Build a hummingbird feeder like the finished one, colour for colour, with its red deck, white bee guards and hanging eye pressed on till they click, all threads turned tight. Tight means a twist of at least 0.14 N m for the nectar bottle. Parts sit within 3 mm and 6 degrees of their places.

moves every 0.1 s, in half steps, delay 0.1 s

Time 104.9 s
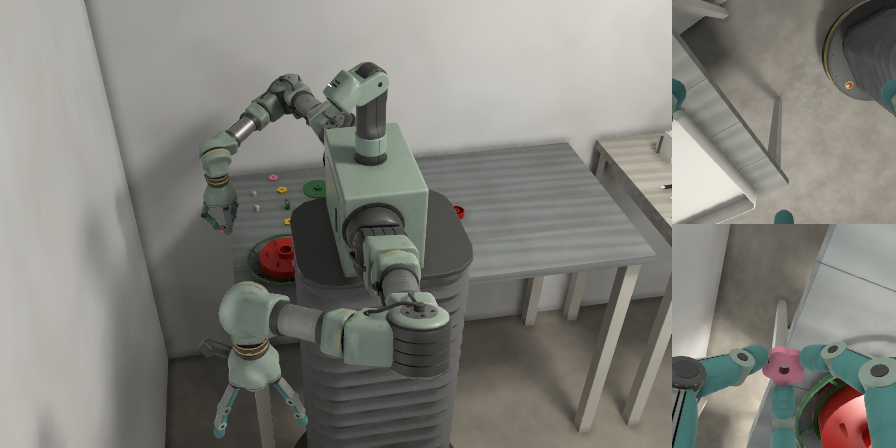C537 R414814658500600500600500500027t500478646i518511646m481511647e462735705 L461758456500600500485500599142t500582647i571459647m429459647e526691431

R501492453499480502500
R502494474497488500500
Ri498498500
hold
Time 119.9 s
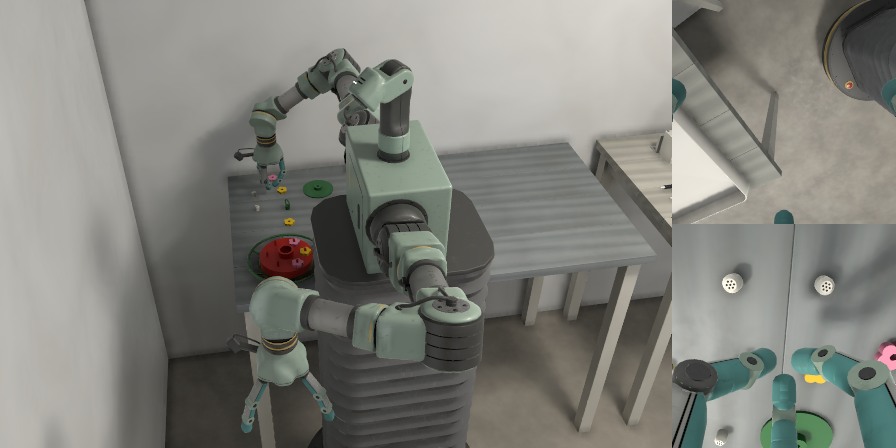C537 R441821721501600500533499595011t500486646i512507646m489506646e498721716 L472758458500600500485500599142t500582647i571459647m429459647e537690433

R460484355497550500500t500505500i496498500m504498500
R452484359500550500500t500505500i496498500m504498500
R448482361500550500500t500505500i496498500m504497500
R443482365500550500500t500505500i496498500
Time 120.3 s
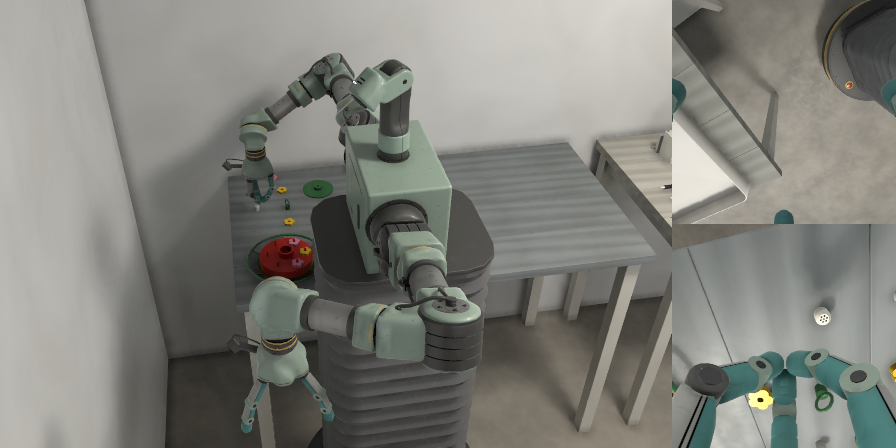C537 R434819697500600500557500582002t500492647i509505646m493504647e494724715 L472758458500600500485500599142t500582647i571459647m429459647e537690433

R440482365500550500500i496497500m503498500
R437484365500550500500t500502499i498499499m503498498e407548463
R436484367500550500500t500506497i494496497m507495496
R435482366500550500500
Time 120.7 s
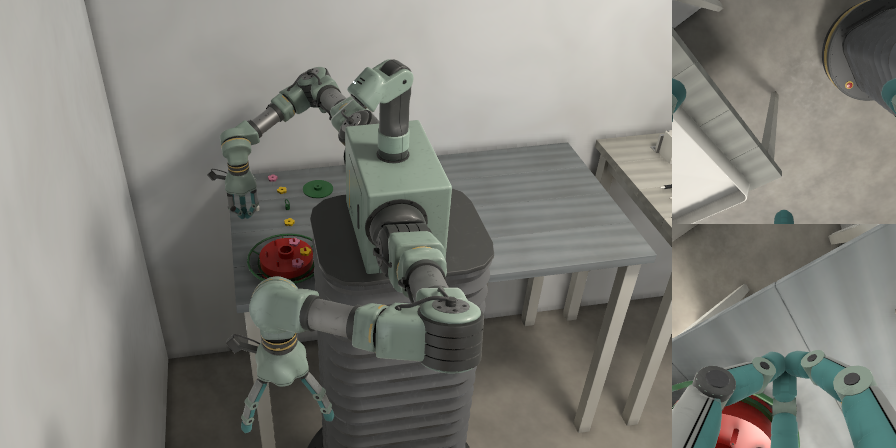C537 R426817678501600500575500566000t500493648i507505648m493504648e483732711 L472758458500600500485500599142t500582647i571459647m429459647e537691433

R437482365500550500500
R440482365500550500500
R447484370500548500500
R452484379500544500500
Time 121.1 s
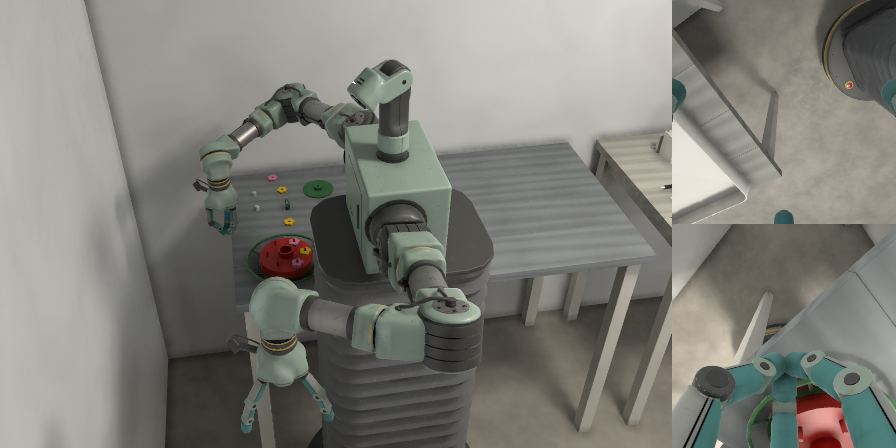C537 R414814654501600500592500539000t500493647i507504647m494504648e466739702 L472758458500600500485500599142t500582647i571459647m429459647e537691433

R464488399500536500500m507496497
R476490426499526502500
R487494455499516502500t500505498
Rt500505497m506496496
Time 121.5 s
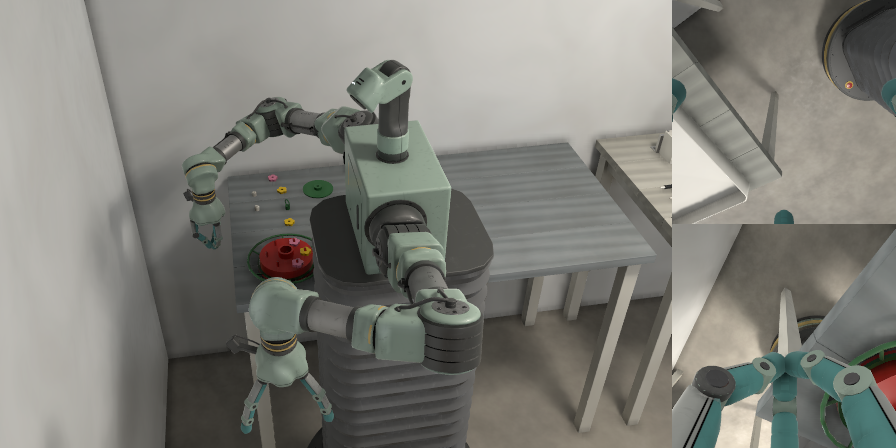C537 R408812637501600500598500520000t500493647i507504647m494504648e454744692 L472758458500600500485500599142t500582647i571459647m429459647e538691433

R499496494500504500500
hold
hold
Rt500504498m506497497
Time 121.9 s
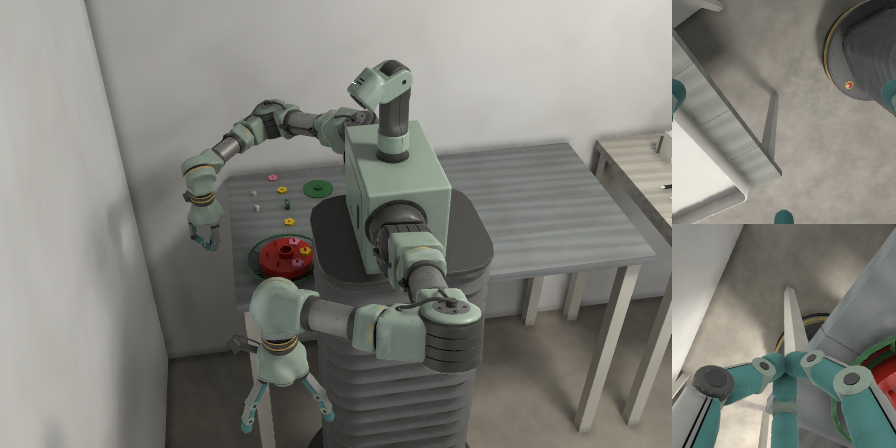C537 R407812636501600500598500517000t500493647i507504647m494504647e452745690 L472758458500600500485500599142t500582647i571459647m429459647e538691433

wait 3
R502500504
hold
hold
R502498501
Ri495497497
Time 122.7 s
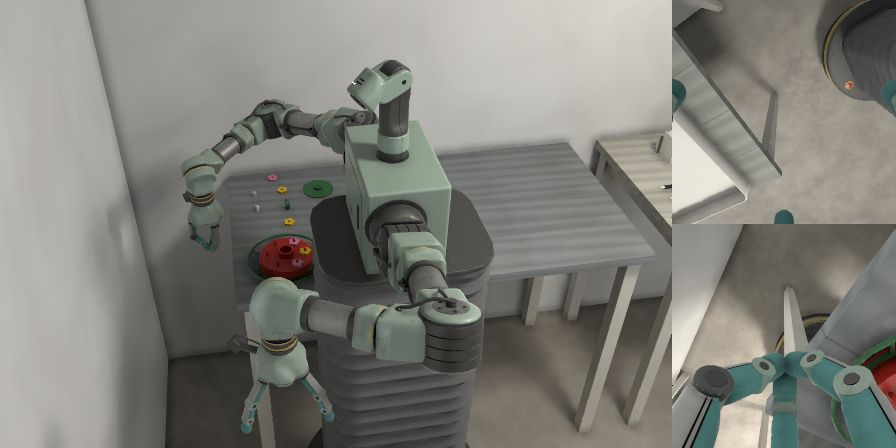C537 R407812636501600500598500518000t500493647i507504647m494504648e452745690 L472758458500600500485500599142t500582647i571459647m429459647e538691433

Rm505497497
B499500500
B491500500
Rm505498497 B477500500
B461500500
B448499500
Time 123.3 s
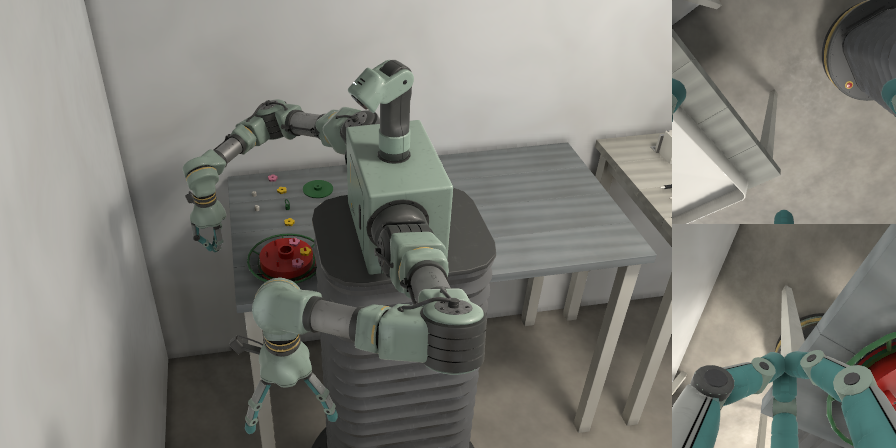C537 R411813636501600500598499518000t500493647i507504647m494504647e456745691 L475759458501600500485500599142t500582647i571459647m429459647e541691433

B440499500
R510494503t500503497 B439499500
B446500500
B457500500
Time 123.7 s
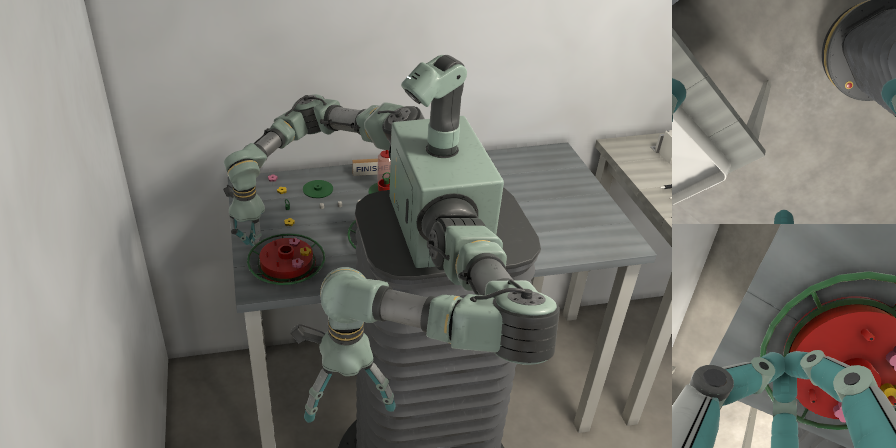C537 R438811641500600500598500517000t500493647i507504647m494504647e478745695 L503757463499600500485500599142t500582647i571459647m429459647e564691437

Rt500504498 B473500500
hold
hold
hold
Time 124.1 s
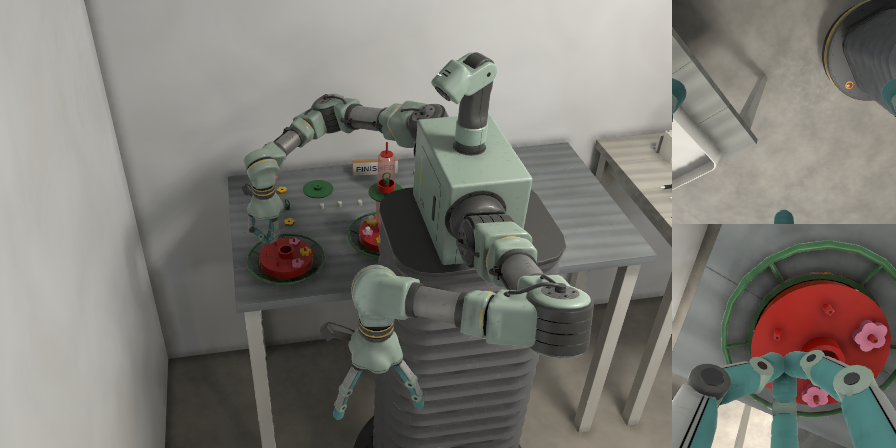C537 R446812642500600500598500518000t500492646i507504647m494504647e490745696 L511758464500600500485500599142t500582647i571459647m429459647e575690439

hold
hold
hold
hold
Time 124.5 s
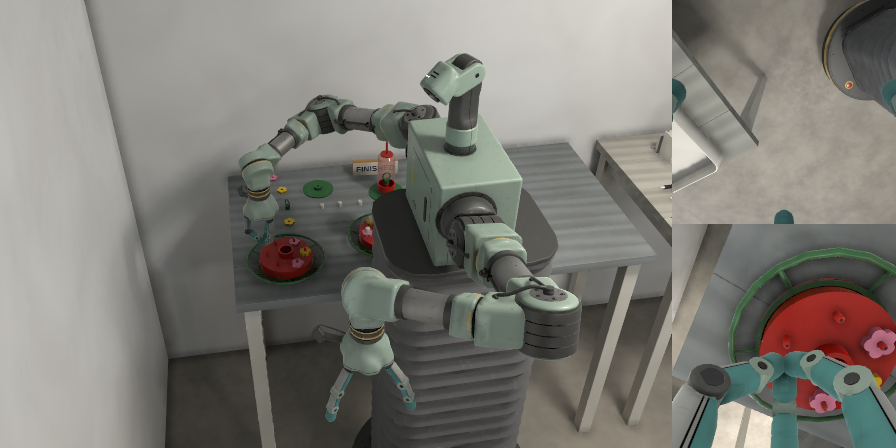C537 R444812642501600500598499517000t500492646i507504647m494504647e489745696 L509758464501600500485500599142t500582647i571459647m429459647e575691439

hold
Ri496497497
hold
hold
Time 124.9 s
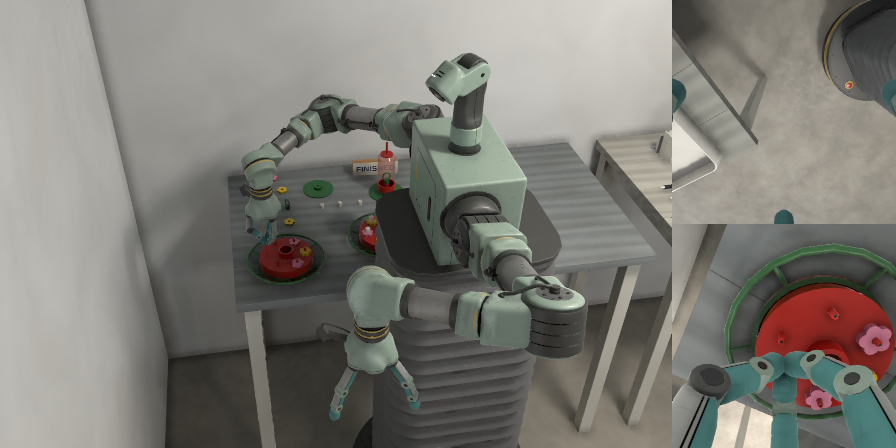C537 R445812642500600500598500518000t500492646i507504647m494504647e490745696 L510758464500600500485500599142t500582647i571459647m429459647e575691439

hold
hold
R507498511500496500500t500503499i496498498m504499498
R508500522500492500500t500495500i503502499m496503499
